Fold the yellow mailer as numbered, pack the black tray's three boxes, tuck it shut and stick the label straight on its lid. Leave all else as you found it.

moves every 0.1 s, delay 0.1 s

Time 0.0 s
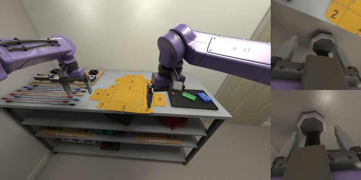C535 R524566319500600500600500509094e594526274 L426574350500600500600500509094e430517266 E495535

hold
R500498500 L500498500
R500494500e500494500 L500494500e500494500
R500488500e500488500 L500488500e500488500
R500481500e500481500 L500481500e500480500
R500475499e500476500 L500475499e500476500
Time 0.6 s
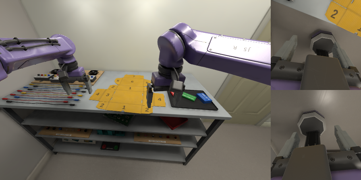C535 R524566319500600500600500509094e594525274 L426574350500600500600500509094e430517266 E495535

R500469499e499472499 L500469500e500474500
R500469500e499472499 L500468500e500473500
R500469500e499472499 L500469500e500473500
R500471500e499473500 L500472500e500473500
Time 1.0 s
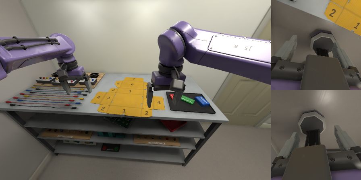C535 R524564319500600500600500509094e593524274 L426573350500600500600500509094e430516266 E495535

R500473500e500473500 L500474500e500473500
R500474500e500473500 L500474500e500473500
R500474500e500473500 L500473500e500473500
R500473500e500473500 L500473500e500473500
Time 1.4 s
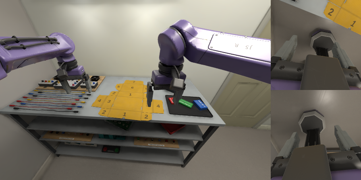C535 R524564319500600500600500509094e593524274 L426573350500600500600500509094e430516266 E495535

R500472500e500473500 L500472500e500473500
R500472500e500473500 L500473499e500473500
R500473500e500473500 L500473499e500473500
R500474500e500473500 L500474500e500473500
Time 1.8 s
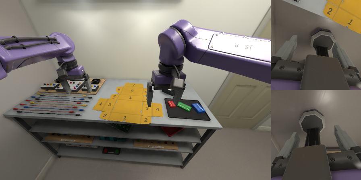C535 R524564319500600500600500509094e593525274 L426573350500600500600500509094e430517266 E495535

R500474500e500473500 L500474500e500473500
R500474500e500473500 L500474500e500473500
R500473500e500473500 L500473500e500473500
R500473500e500473500 L500473500e500473500
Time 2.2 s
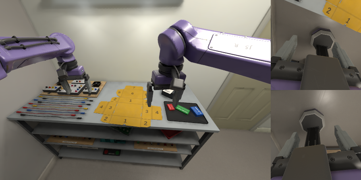C535 R524564319500600500600500509094e593524274 L426573350500600500600500509094e430516266 E495535

R500476499e501474501 L500475500e500473500
R500481499e502477502 L500481500e500474500
R500488500e502484501 L500488500e500482500
hold
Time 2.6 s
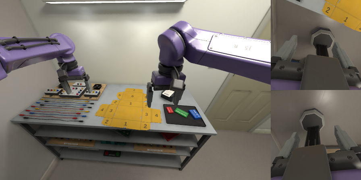C535 R524566319500600500600500509094e594526274 L426574350500600500600500509094e430517266 E495535

hold
hold
hold
hold
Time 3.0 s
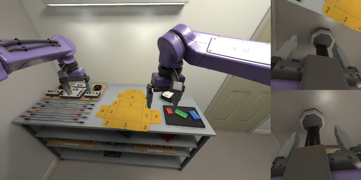C535 R524566319500600500600500509094e594526274 L426575350500600500600500509094e430517266 E495535

B500500497
B500500488
B500500474
L502499500 B500500460
R503500500 B500500448
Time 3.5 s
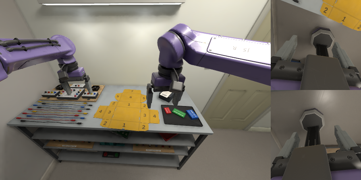C535 R524566319500600500600500509094e595526272 L427575350500600500600500509094e431517267 E495535

R503500499 L504499500 B500500438
B500500431
R501499499 B500500427
B500500427
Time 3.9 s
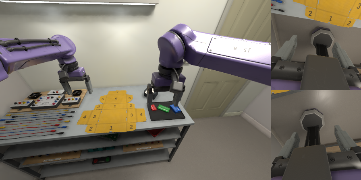C535 R524566319500600500600500509094e594526274 L427574350500600500600500509094e430517266 E495535

L500499500 B500500429
B500500434
B500500441
B500500451
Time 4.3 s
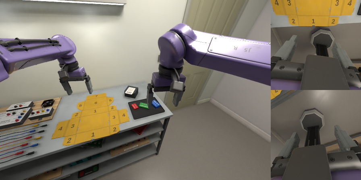C535 R524566319500600500600500509094e595526272 L427574350500600500600500509094e431517268 E495535

B500500464
L498500499 B500500478
R498500500 L497500499 B501500493
R497500500 B508500511
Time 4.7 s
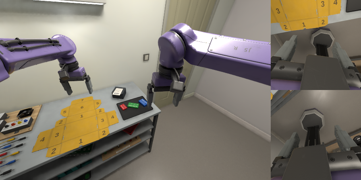C535 R524566319500600500600500509094e594526274 L427574350500600500600500509094e430517266 E495535

L497501500 B519501531
L496502502 B530501548
R496502506 B538502557
B540502560
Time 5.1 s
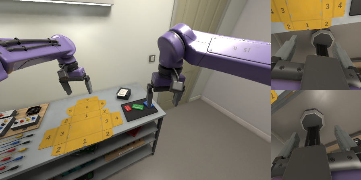C535 R524566319500600501600500509094e592526280 L426574350500600500600500509094e428517268 E495535

R498500502 B537502557
B530501545
B519501529
hold
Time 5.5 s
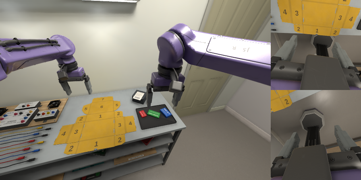C535 R524566319500600500600500509094e594525273 L426575349500600500600500509094e431517265 E495535

R504499495 L504497497
R504499496
L502499499
hold
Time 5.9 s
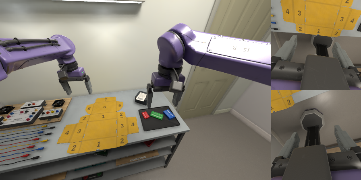C535 R524566319500600500600500509094e593526275 L426574350500600500600500509094e429517267 E495535

hold
hold
hold
hold
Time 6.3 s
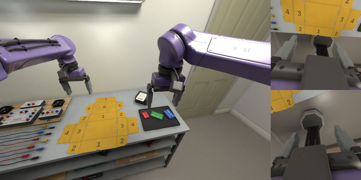C535 R524566319500600500600500509094e594525274 L427575350500600500600500509094e430517266 E495535

hold
hold
hold
E512512
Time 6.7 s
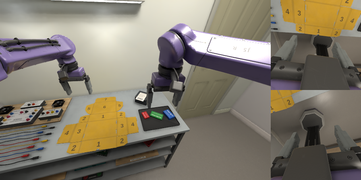C535 R524566319500600500600500509094e594526274 L426574350500600500600500509094e430517266 E495535

E535535
E559559
E569569
E556556
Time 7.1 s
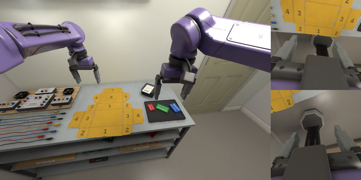C546 R541562314500600500599500490094e601521257 L451570363500600500599500490094e438513281 E506546

hold
hold
hold
hold
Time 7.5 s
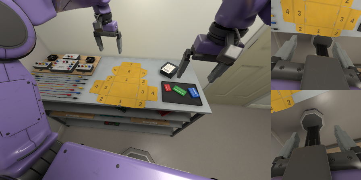C553 R550560310500600500598500479094e603519247 L467568369500600500598500478094e445511289 E513553

hold
hold
L499503500500500500460
L492522502501500500460
L485543504501499500460
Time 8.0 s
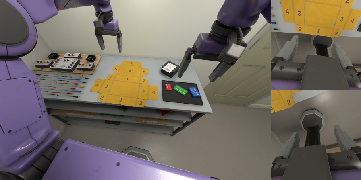C553 R550560310500600500598500478094e603519247 L466570370500600500598500478057e444511289 E513553

L479559505501499500460
L477565506501499499460
L477566506502499499481
L477566506502498500500
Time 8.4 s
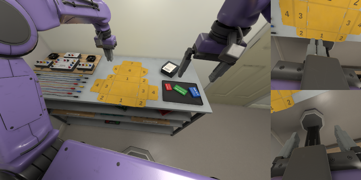C553 R550560310500600500598500478094e603519246 L459591372501600501598500480000e442513292 E513553

L477566505502498500500
L477566505502499500500
L477566506502499500500
L476565506502499500500
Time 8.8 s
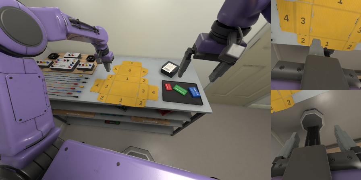C553 R550560310500600500598500478094e603519247 L450616374501600503598500481000e439518299 E513553

L474564507502498500500
L472563507503498499500
L469562508
L468558508502499500500
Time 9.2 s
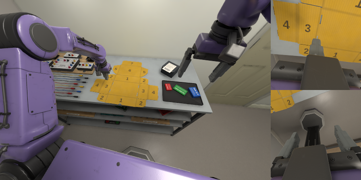C553 R550560310500600500598500478094e603519246 L442635376501600505599500483000e436528308 E513553

L476541506502499500500
hold
L495506502
L499500500
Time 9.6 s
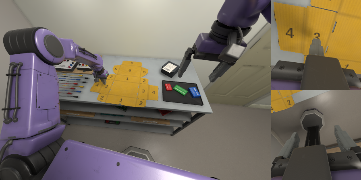C553 R550560310500600500598500478094e603519246 L436645377501600507599500484000e433534311 E513553

hold
hold
hold
R500501503501500500500
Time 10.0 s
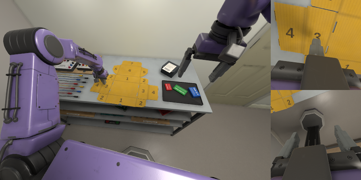C553 R550560310500600500598500478094e603519246 L436645377501600507599500484000e433534311 E513553

R500502506502500500500
R500504511504501500500
R500506517506501500500
R499508524507501500500
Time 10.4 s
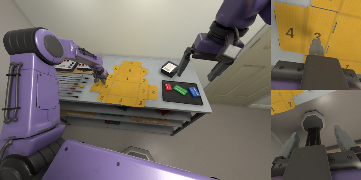C553 R550561313500600504597501478094e603520248 L436645378501600507599500484000e433534312 E513553

R498510530509501500500
R497512535511501500500e496502510
R496513539513501500500e495502511
R495513544515501501500e495503513
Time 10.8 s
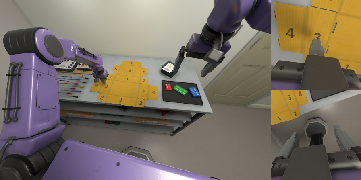C553 R550564324500599515597503477094e602521251 L436645377501600507599500484000e433534311 E513553

R493514548517501502500e496506515
R490515552518501503500e496507517
R487515555519500505500e496509519
R483515558520499507500e496510520
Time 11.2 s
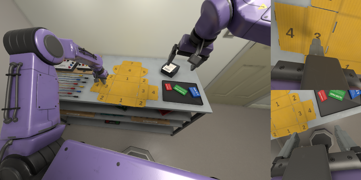C553 R547569341498594534597511477094e600523257 L436645378501600507599500484000e433534312 E513553

R479515559522498508500e495512521
R474514558522497510500e495513522
R469513556523496512500e494515522
R464512553522495515500e494516523
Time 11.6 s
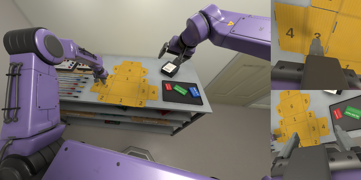C553 R539574361487582555595525484094e598527265 L436645378501600507599500484000e433534312 E513553

R458512549522493517500e493518523
R453511544521491520500e493520524
R448511536520488522500e492522524
R444509528519486524500e492524524
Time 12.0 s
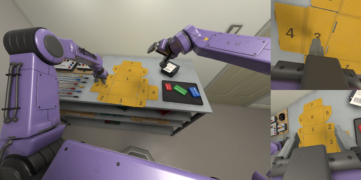C553 R521579378463559571587550504094e595533273 L436645377501600507599500484000e433534312 E513553

R441509518517483525500e491525523
R439508507515481527500e490527523
R438506497513478528500e490529522
R438502485510475529500e490531521
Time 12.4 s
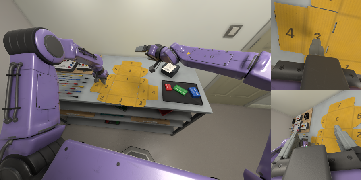C553 R504581381437535569568568527094e591542281 L436645378501600507599500484000e433534312 E513553

R440497473508471530500
R442494460504467528500e490533518
R448494450500464523500e489530516
R455498444496462514500e488525513
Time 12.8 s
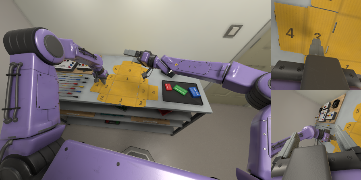C553 R484580370410507543530582549094e588552287 L436645377501600507599500484000e433534311 E513553

R464506442493462505500e487520511
R473515445491465496500e487518510
R482525450489468487500e487515508
R489533457488473480500e486513508
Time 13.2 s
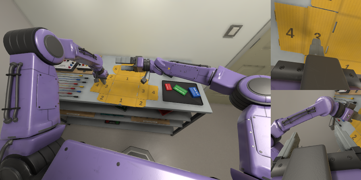C553 R473584350401511499509587548094e584558290 L436645378501600507599500484000e433534312 E513553

R498542465488477474500e484512508
R505547473488483469500e485511507
R513551482489488466500e486512506
R519551491490494463500e487512505
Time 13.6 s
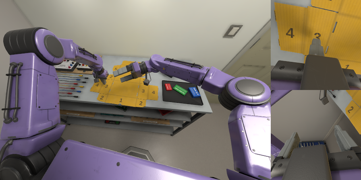C553 R474598342410538478527587541094e579562293 L436645378501600507599500484000e433534312 E513553

R525551500491500462500e486509505
R530549507493505462500e488510504
R534545514496509462500e487508504
R536540519498513463500e488507503
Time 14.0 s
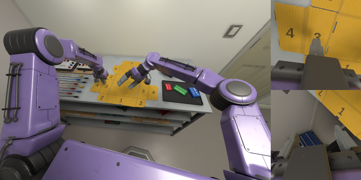C553 R483615343434570475563571532094e575566294 L436645378501600507599500484000e433534312 E513553

R538534523500516465500e489508503
R538529525502518468500e490509503
R538524526504519470500e491507502
R537518525505519473500e492507502
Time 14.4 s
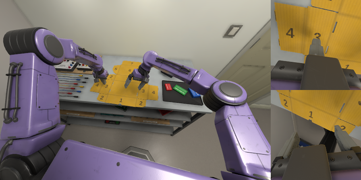C553 R496625351462591486590541518094e572569295 L436645378501600507599500484000e433534312 E513553

R535513525506519476500e493504501
R533510523506518479500e494506501
R529506521507516482500e493504502
R525504518506515484500e493504501
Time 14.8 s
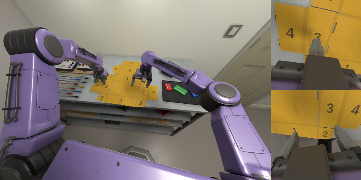C553 R507630359485599498599515499094e569571295 L436645378501600507599500484000e433534312 E513553

R522503515506513487500e496504501
R518501513505511490500e497503500
R514501509505508492500e498502501
R509500507503505495500
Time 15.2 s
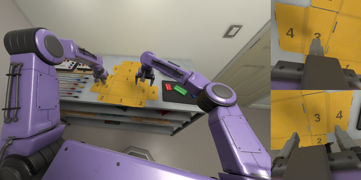C553 R514630364499600506599502485094e568572296 L436645378501600507599500484000e433534312 E513553

R505499504502503497500
hold
hold
hold
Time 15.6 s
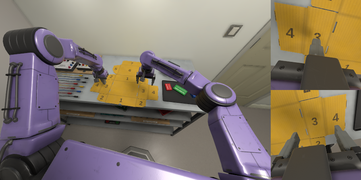C553 R515630365501600507599500484094e568571296 L436645378501600507599500484000e433534312 E513553

hold
Le487502500
Le473505499
Le462508498
L500500500e459512498
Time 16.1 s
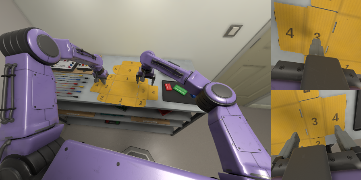C553 R515630365501600507599500484094e567571296 L436645377501600507599500484000e426535311 E513553

L500500500500500500500e459516497
Le458520496
Le459524496
Le461527495
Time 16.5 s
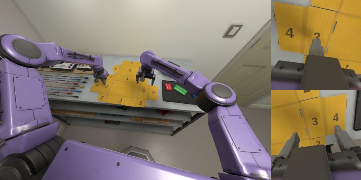C553 R515630365501600507599500484094e568571296 L436645377501600506599500484000e412541310 E513553

Le463531495
Le466533494
Le469536494
Le473537494
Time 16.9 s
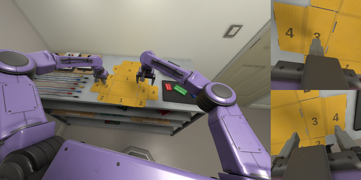C553 R515630365501600507599500484094e568571296 L437645377501600506599500484000e400552308 E513553

Le480531495
hold
hold
hold
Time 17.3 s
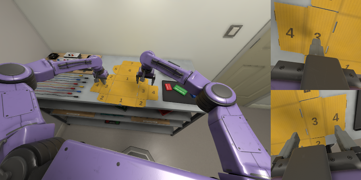C553 R515630365501600507599500484094e568571296 L436645378501600507599500484000e395559307 E513553

hold
hold
hold
R500522500500500500460 L500515500
R500544500500500500460e495523501 L500530501
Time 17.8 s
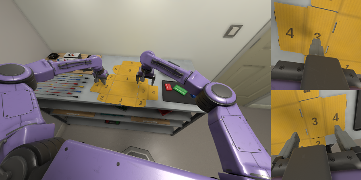C553 R515631365501600507599500484094e568572296 L436646378501600507599500484000e396560307 E513553

R501563501500499500460e494533499 L500535501
R500565501500499500460e491534498 L500529500
R501552501501500500460e491528499 L499517493
R499535499501500500475e494517498 L498510484500499500500
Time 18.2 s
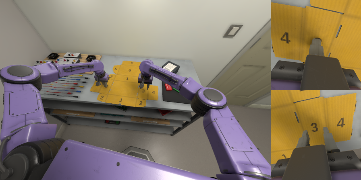C553 R515651365501600507599500484014e564583296 L436654378501600507599500484000e397563309 E513553

R499519495e503508499 L497511470499498500500
R499509488500499500500e513501499 L495511459499497500500
R498509477e522501498 L494511448
R497509467499498499500e526500497 L493511441498497500500
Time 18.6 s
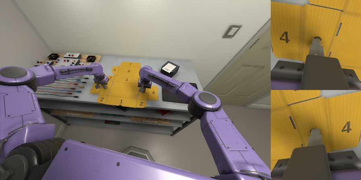C553 R515654364501600508599500485000e567583296 L435654370501600509599500486000e391562305 E513553

R500501504500500500500e497501501 L500501503500500500510
Re488501502 L500501503500500500505
hold
hold
